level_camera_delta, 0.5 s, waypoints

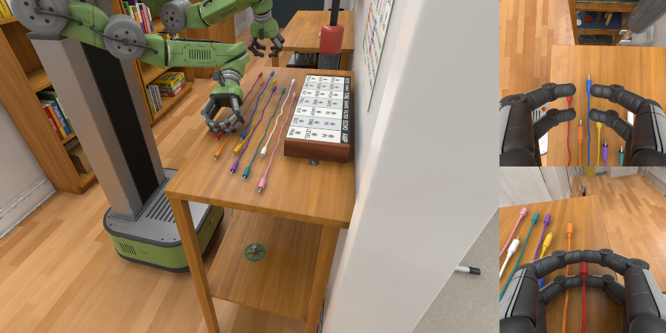R -100 404 682, -18 53 -83, -96 10 27, 0, tips 18 -5 132, 18 5 132, -18 10 130, -18 -8 131. L 52 335 1114, 12 90 41, 96 0 -27, 16, tips 18 16 130, 18 -16 130, -18 -16 130, -18 16 130. Base. Camera 1183, -3 61 79, 100 4 0

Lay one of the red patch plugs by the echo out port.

R502486501507500499500t500520483i500470473m500472479r500528477 L500500500500500500501t500500500i500500500m500500500r500500500 B500500500
